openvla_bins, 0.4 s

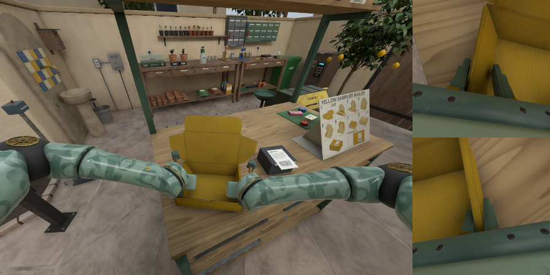R 128 205 539, 5 34 94, 100 5 -8, 9. L -87 181 556, 2 34 94, 100 6 -5, 38. Base. Head 0 37. Camera 514, 0 -80 -60

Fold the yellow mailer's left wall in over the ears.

128 128 128 128 128 128 17 119 128 129 131 107 136 60 128 128 128 128 128
